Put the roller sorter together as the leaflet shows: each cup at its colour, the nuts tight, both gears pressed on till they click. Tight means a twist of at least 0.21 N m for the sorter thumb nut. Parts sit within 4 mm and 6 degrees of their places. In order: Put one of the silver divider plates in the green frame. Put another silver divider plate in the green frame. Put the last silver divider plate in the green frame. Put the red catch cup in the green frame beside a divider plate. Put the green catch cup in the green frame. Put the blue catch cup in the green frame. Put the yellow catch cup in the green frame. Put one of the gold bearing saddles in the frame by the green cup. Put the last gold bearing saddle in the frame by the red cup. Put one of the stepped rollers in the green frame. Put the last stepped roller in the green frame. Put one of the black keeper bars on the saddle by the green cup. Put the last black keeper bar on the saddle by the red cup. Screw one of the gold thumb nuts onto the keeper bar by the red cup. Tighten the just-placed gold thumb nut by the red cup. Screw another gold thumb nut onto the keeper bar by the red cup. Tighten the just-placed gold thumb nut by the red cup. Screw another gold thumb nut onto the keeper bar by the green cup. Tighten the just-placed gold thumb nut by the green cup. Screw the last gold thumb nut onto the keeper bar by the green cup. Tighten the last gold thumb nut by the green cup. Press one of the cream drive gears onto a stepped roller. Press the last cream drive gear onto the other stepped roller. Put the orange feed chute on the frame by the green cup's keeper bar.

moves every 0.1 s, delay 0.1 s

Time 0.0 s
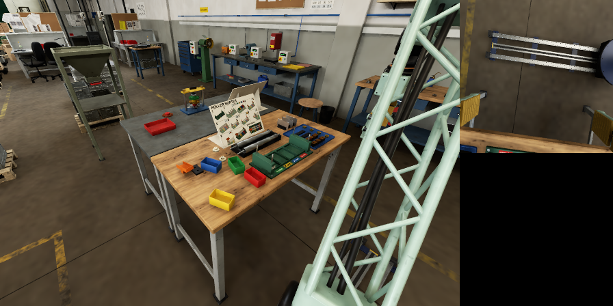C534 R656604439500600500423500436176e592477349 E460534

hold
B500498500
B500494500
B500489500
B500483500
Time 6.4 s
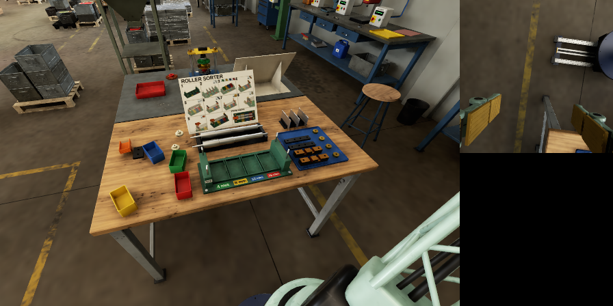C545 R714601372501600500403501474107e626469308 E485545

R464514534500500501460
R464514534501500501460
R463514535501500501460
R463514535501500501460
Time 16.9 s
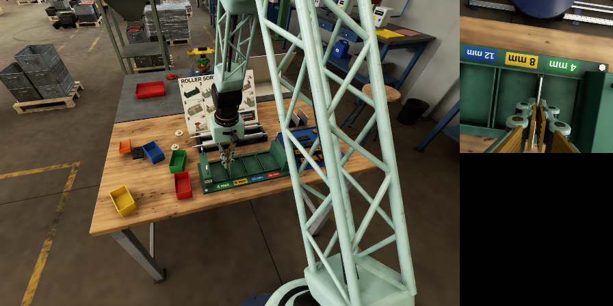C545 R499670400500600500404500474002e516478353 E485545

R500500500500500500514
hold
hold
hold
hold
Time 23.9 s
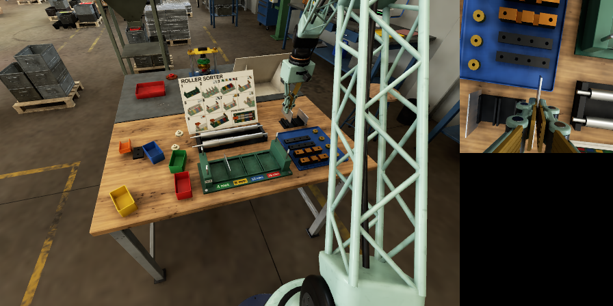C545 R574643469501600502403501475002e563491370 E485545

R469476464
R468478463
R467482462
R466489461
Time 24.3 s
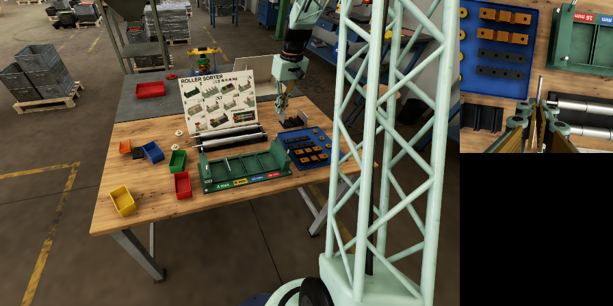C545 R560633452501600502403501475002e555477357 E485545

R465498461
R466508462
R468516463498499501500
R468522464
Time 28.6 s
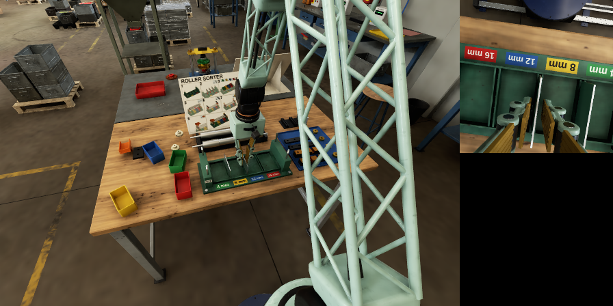C545 R519668405500600500403500474020e529477354 E485545

R505466504
R511459511
R521463522
R530473531
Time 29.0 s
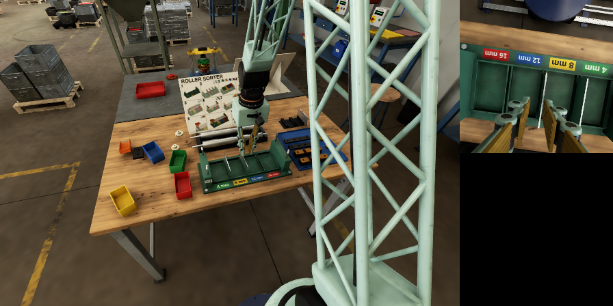C545 R522653409500600501404500474024e532470347 E485545

R535479536
R536480537
R537481538
R537484538
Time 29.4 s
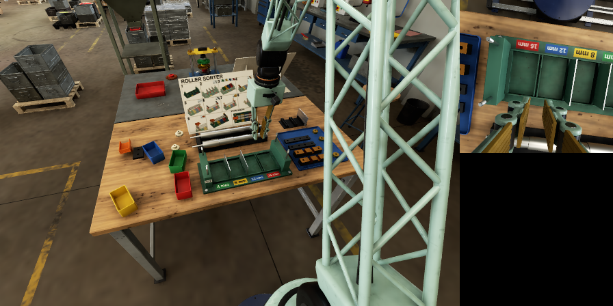C545 R537643424499600500404499474024e542469347 E485545

R538491538
R539497540
R540504541
R539507540
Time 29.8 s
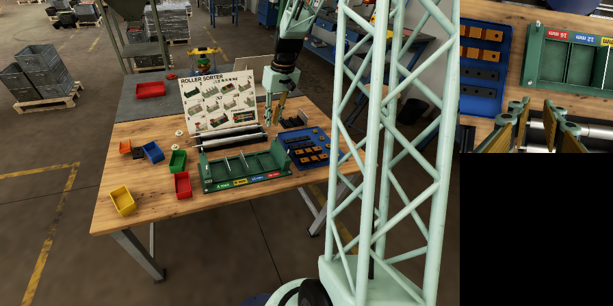C545 R553640441499600499404498474024e551474353 E485545

R539509540
R539510540
R539510539
R539511539
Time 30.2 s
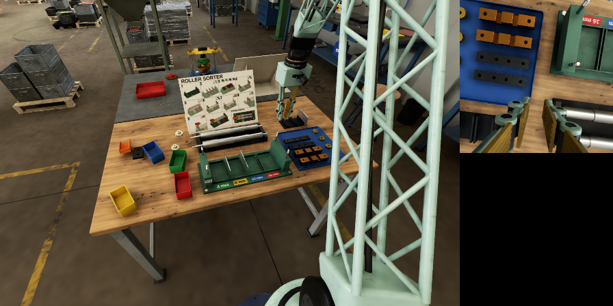C545 R572643460499600498404498474024e563488368 E485545

R539511539
R539511540
R539510540
R539511540
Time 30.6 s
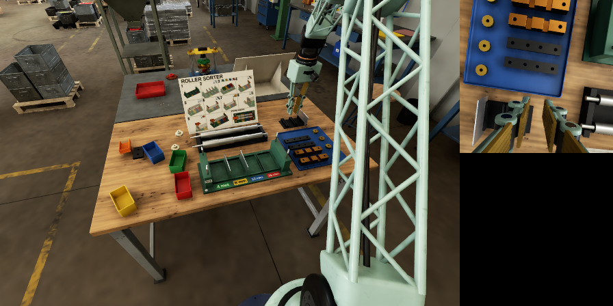C545 R589647477499600498404498474024e572502379 E485545

R539511540
R538511540
R537513537
R533515534
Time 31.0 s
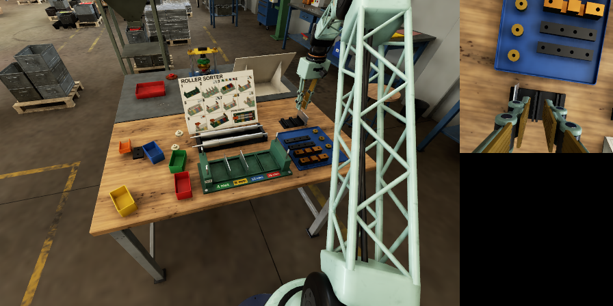C545 R603650492499600498404498474024e579515387 E485545

R522518522
R510518510
R502512503
hold
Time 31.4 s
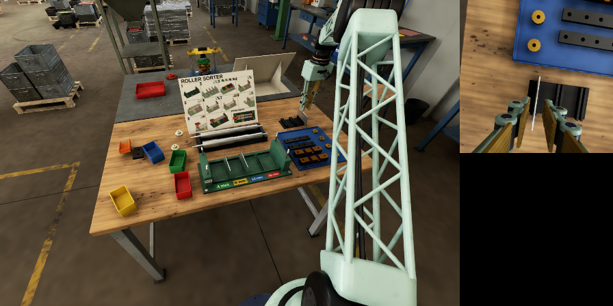C545 R611658500499600499404499474024e585530394 E485545

hold
hold
R500510500
R500518500
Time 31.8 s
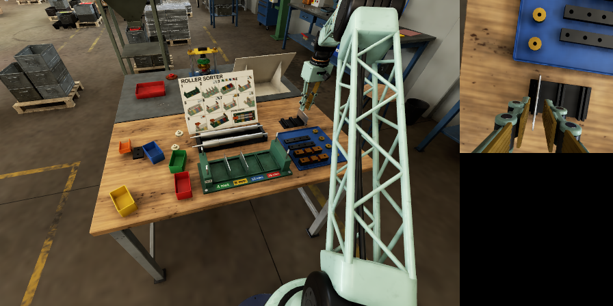C545 R611659500500600500404500474024e585529394 E485545

R500524501
R500523501
R500521500
R500517500
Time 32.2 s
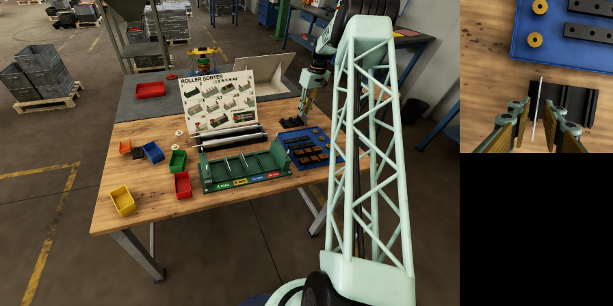C545 R611668500500600500404500474024e585533396 E485545

R500508500
hold
hold
R500500500500501500476
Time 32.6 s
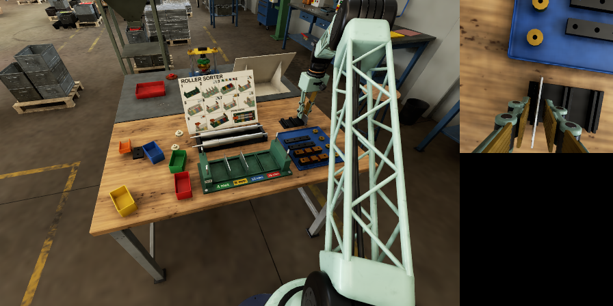C545 R611671500500600500404500474024e586535397 E485545

hold
hold
hold
hold
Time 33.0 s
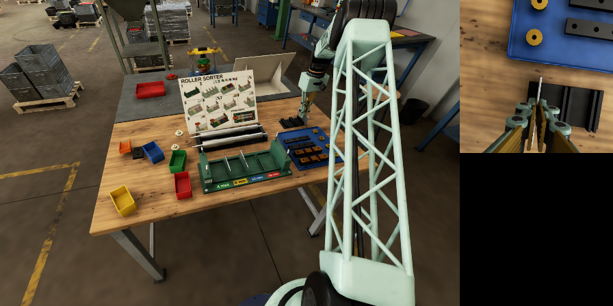C545 R611671500500600500403500475002e586535397 E485545

hold
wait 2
R500490499
R498479497
R491468489
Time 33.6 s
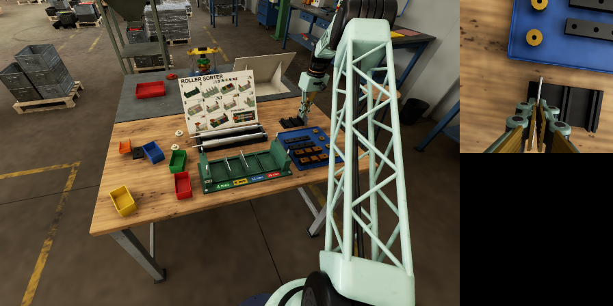C545 R611669500500600500403500475002e585532395 E485545

R483466480
R475470470
R471476464499499500500
R469481461
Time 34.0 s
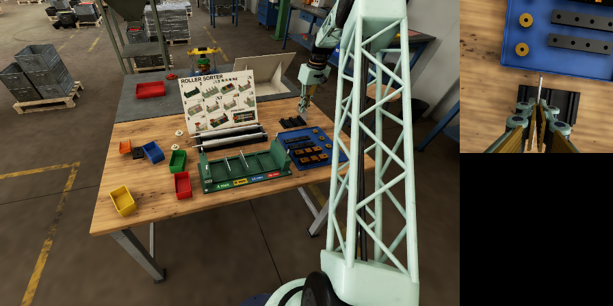C545 R602656490500600502403501474002e579512385 E485545

R468480461
R468481462
R469481461
R469481462
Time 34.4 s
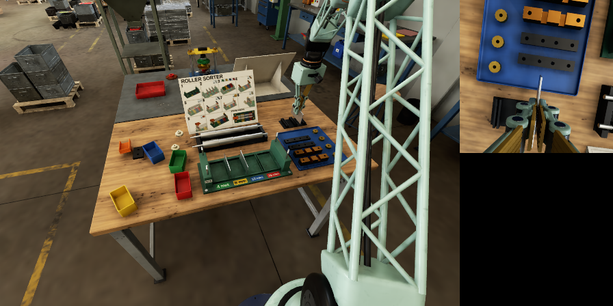C545 R589647473501600503403502474002e570494373 E485545

R469481462
R468481462
R468481462
R469481461
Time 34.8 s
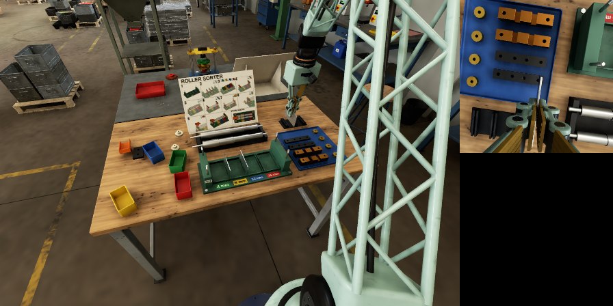C545 R576640458501600503404502474002e564483363 E485545

R469482462
R468487461
R467494460
R467502461
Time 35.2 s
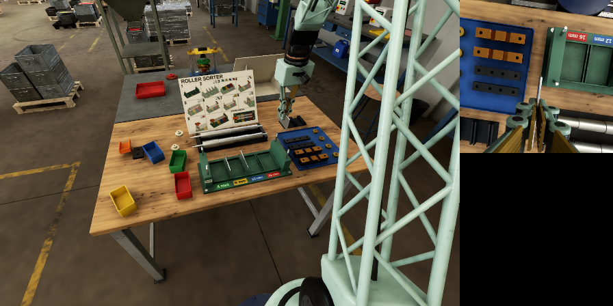C545 R561633438501600503403502474002e554469346 E485545

R469508462
R473522468
R477535473
R478542475
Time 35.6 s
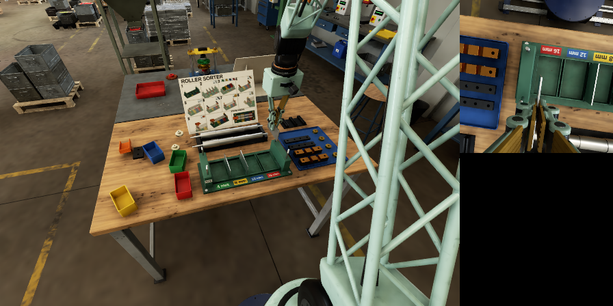C545 R548639423501600502404501474002e548467344 E485545

R480541475
R483538479
R486535483
R492527491
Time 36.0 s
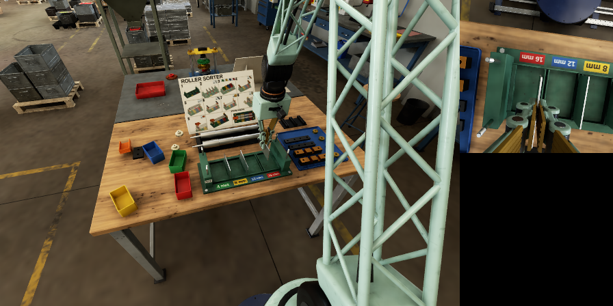C545 R540655413501600501403501474002e544471349 E485545

R497519496
R500509499
hold
hold
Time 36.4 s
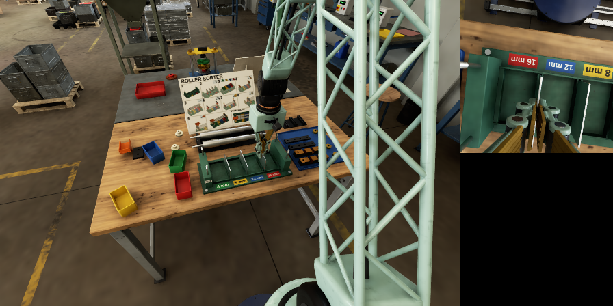C545 R538664410500600500404500474002e542476355 E485545

R500500500
R500501500
R499502500
R499504500
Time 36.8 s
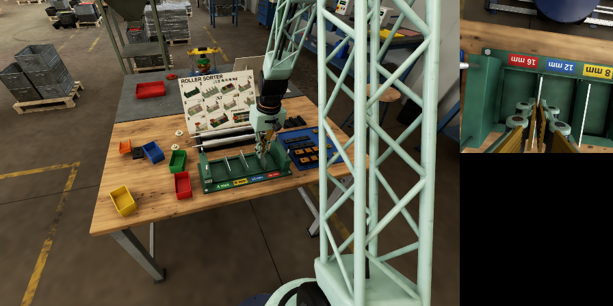C545 R538664411500600500403500474002e542476355 E485545

R499505500
R500505500
R500504500
R500504500
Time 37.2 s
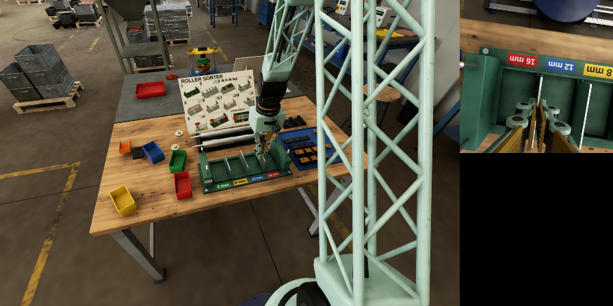C545 R538667411500600500403500474002e542477357 E485545

R500505500
R500505500
R500504500
R500504500
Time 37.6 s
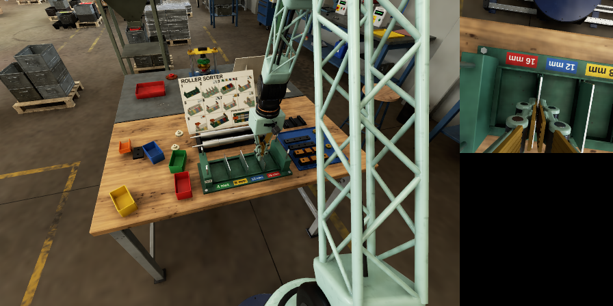C545 R538669411500600500403500474002e542478358 E485545

R500505500
R500504500
R500500500
hold
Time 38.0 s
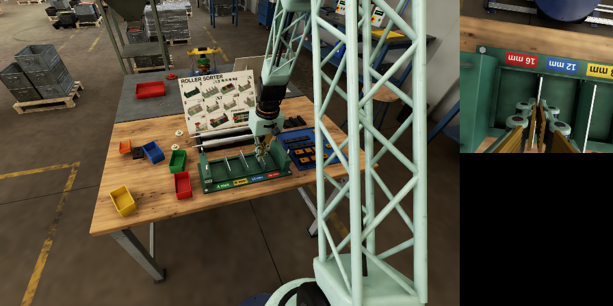C545 R538670411500600500403500474002e542479359 E485545

hold
hold
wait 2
R500500500500500500514
hold
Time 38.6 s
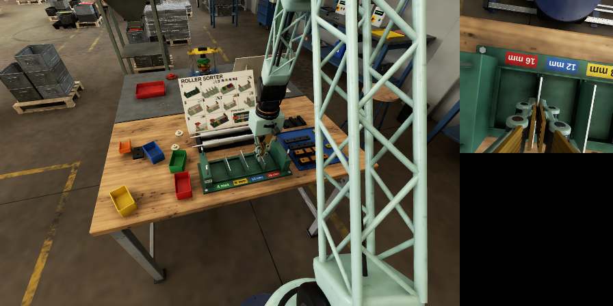C545 R538670411500600500403500474002e542479359 E485545

hold
hold
hold
hold
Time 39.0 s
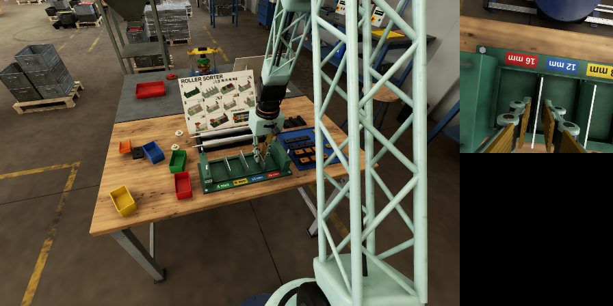C545 R538670411500600500403500474020e542479359 E485545

R500498500
R500491500
R500481500
R500467499
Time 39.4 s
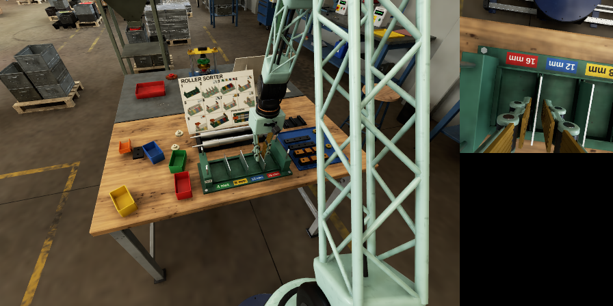C545 R538667411500600500403500474020e542478357 E485545

R500456499
R497451499
R491453497499498500540
R477466491499488500540
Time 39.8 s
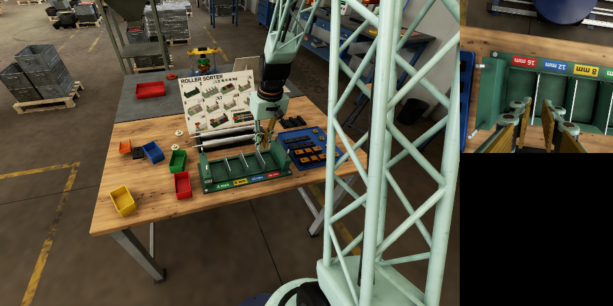C545 R537648410500600501404500473020e543468344 E485545

R462481486499479500540
R453493483499475499540
R451498481499474500540
R451500480499474501540
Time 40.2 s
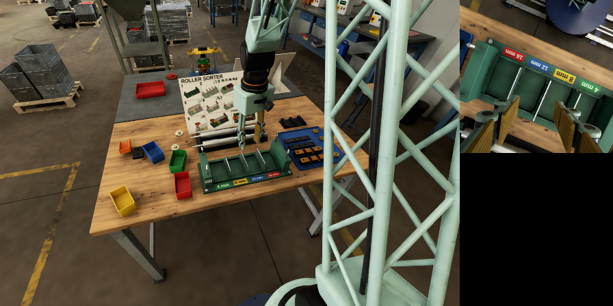C545 R520640404501600501416502445069e535462333 E485545

R450501481499474501540
R450500481499475501540
R451500481499475502529
R451500481498474502500
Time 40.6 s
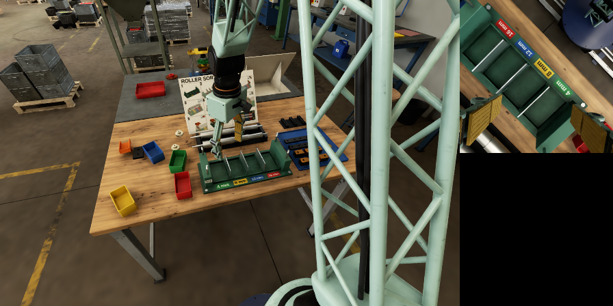C545 R499640395502600501444502418126e523461328 E485545

R450501480498474502500
R450501480499475502500
R451501480499475502500
R451504481499475502500
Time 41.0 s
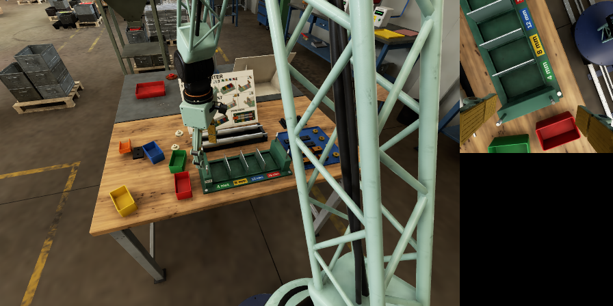C545 R474640385502600501485502401134e509461323 E485545

R454511483499477502500
R462525485498481502500
R470538488498485503500
R476543492499487503500
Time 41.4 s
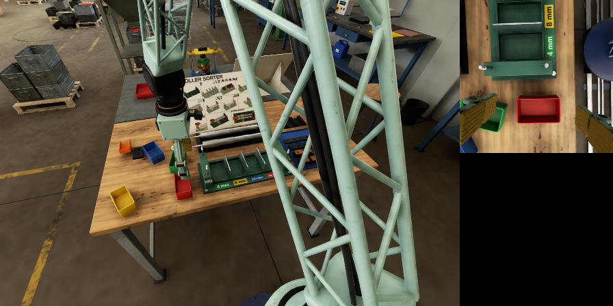C545 R458650379502600500514500401134e496467325 E485545

R482538493500490502500
R489529496500495502500
R495520498
R500510499
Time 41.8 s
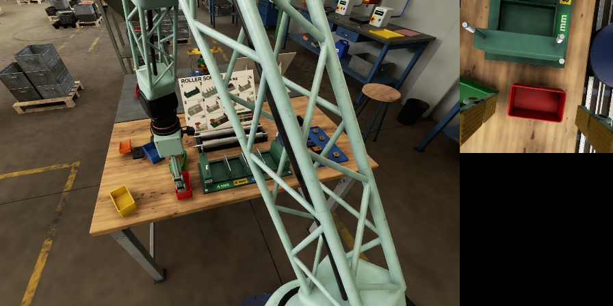C545 R452663377501600500524500403134e487475332 E485545

R500503500
hold
hold
R503493501500500500490
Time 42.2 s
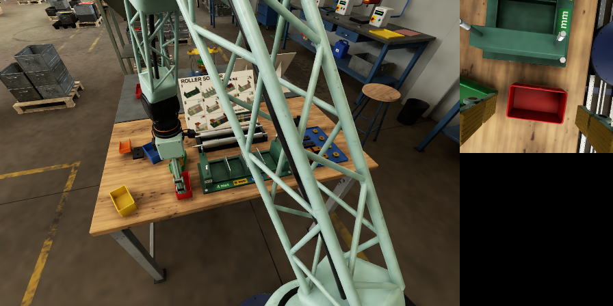C545 R452664377500600500524500403134e487475333 E485545

R507487502
R517494503
R523507505
R518514505
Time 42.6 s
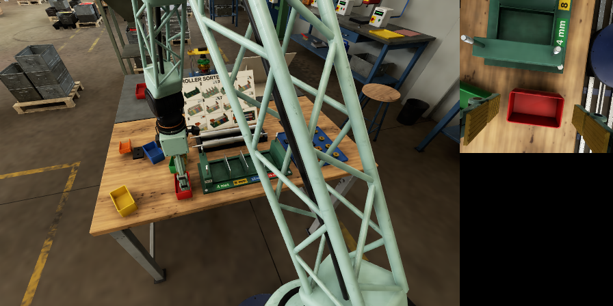C545 R457661378500600500524500403124e491473332 E485545

R508513502500500500500
R502508500
R501503500
hold
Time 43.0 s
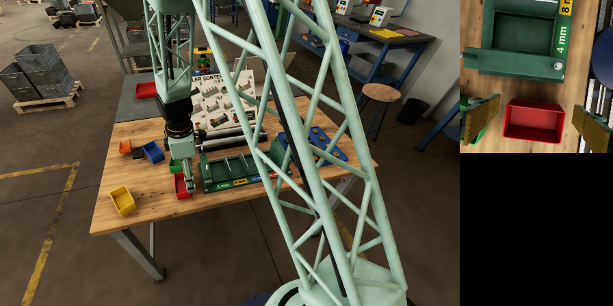C545 R461666379500600500524500403124e491475336 E485545

hold
R499507500501500500497
R499515499502500500500
R499519500
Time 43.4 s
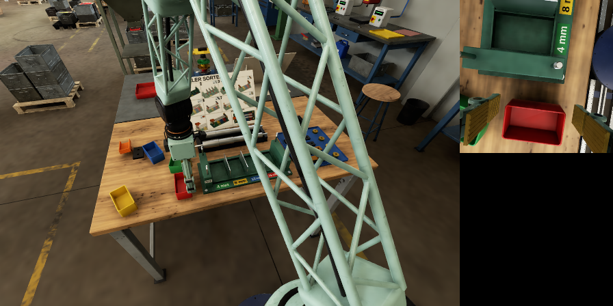C545 R461669378500600501524501403121e489477337 E485545

R500517500
R500515500
R500514500
R500508501
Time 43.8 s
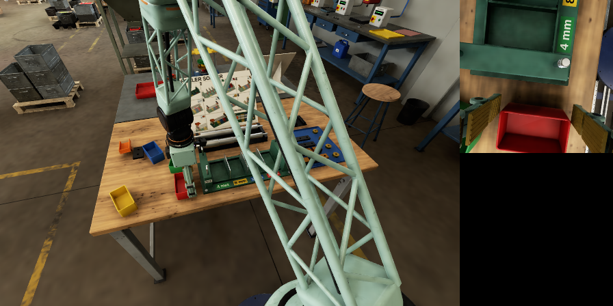C545 R461675379500600502524502403121e487481341 E485545

hold
hold
R500500500500500500477
hold
hold
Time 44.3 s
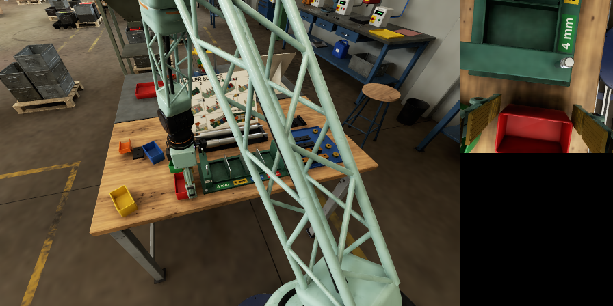C545 R461677379500600502524502403121e486482342 E485545

hold
hold
hold
hold
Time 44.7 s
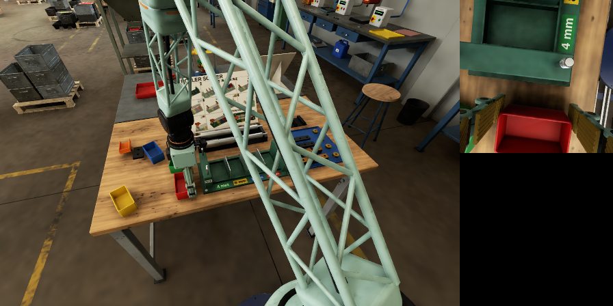C545 R461677379500600502524502403109e486482342 E485545

hold
R500492500
R500482500
R500468499
R500458500
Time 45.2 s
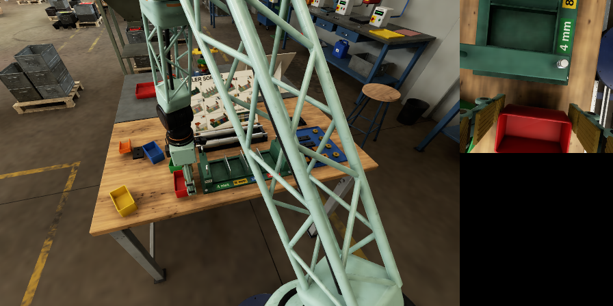C545 R461669379500600502524502403109e490477337 E485545

R500450500
R500448500
R501448500
R504451502499502499500
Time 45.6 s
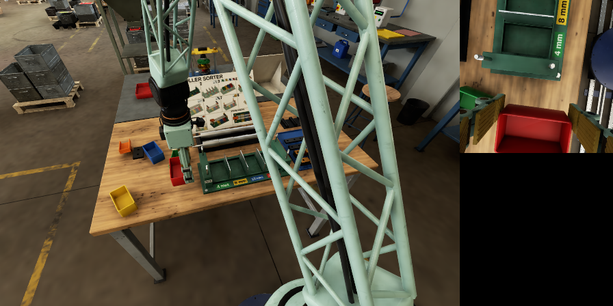C545 R461646379499600503524503403109e500464323 E485545

R512467505499513499500
R520484509499525500500
R525496512499531501500
R528498511500532500500
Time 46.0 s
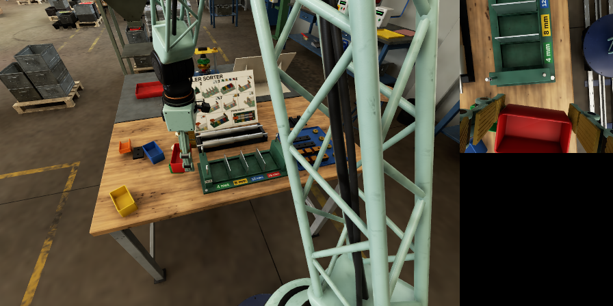C545 R467637381499600502498502400109e507460318 E485545

R529499511500532499500
R529499511500532499500
R529499512500532499500
R528499511500532499500
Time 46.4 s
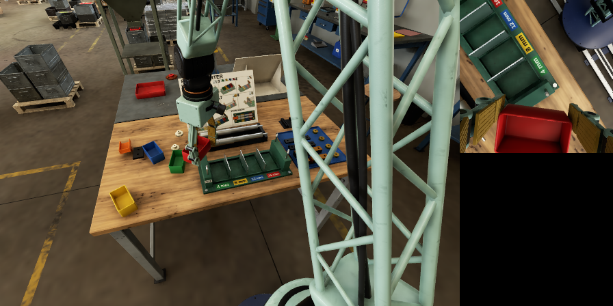C545 R481636387499600501445500417109e515459321 E485545

R528499511500531499500
R529499512501531499500
R529499512501532499500
R528498511500532499500
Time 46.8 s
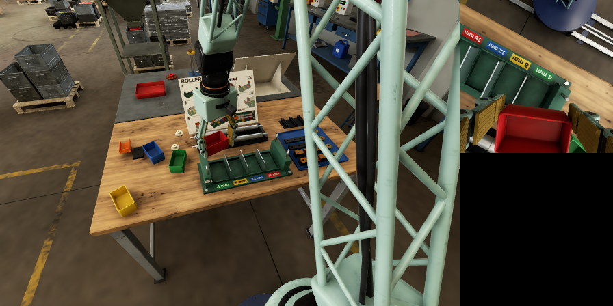C545 R494636392499600501412500453109e522458324 E485545

R528498511500531499500
R528499512500532499500
R528499512500532499500
R528499512500531499500
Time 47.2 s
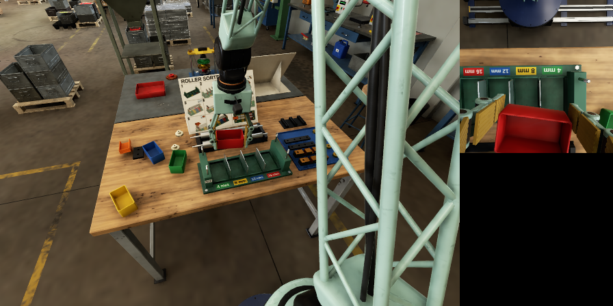C545 R506635397499600500400499502109e528459326 E485545

R529499511500532499500
R529499511500532499500
R528499512500532498500
R528498512501532498500
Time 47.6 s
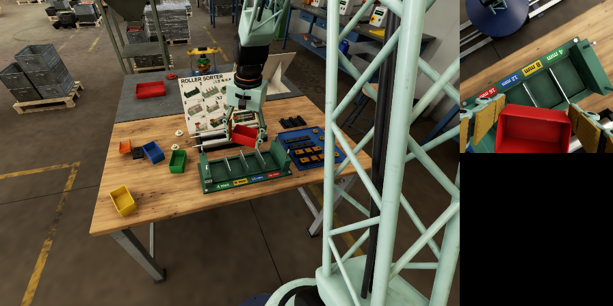C545 R519635403499600500413499550109e535459329 E485545

R528499512501531499500
R528499511500531499500
R527500511500532499500
R525502510500531499500
